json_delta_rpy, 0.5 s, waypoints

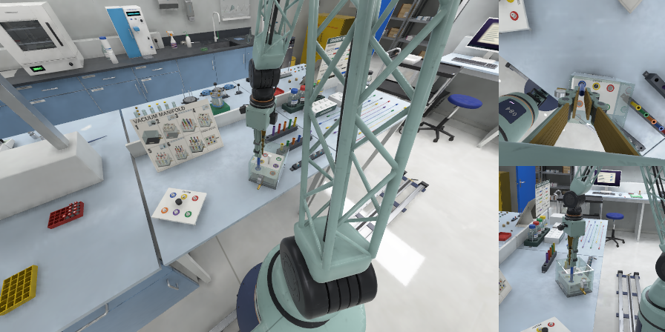R 505 -179 195, 0 0 -100, 56 -83 0, 14. Base. Head -33 48. Camera 47 167 727, 57 -36 -74, -54 -84 0

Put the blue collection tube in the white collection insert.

{"arm": {"position": {"x": -0.2, "y": 0.1, "z": -52.4}, "rotation": {"roll": -0.1, "pitch": -0.1, "yaw": 0.0}, "grip": 0.00}, "base": {"forward": 0.0, "left": -0.1, "turn_left": 0.0}}
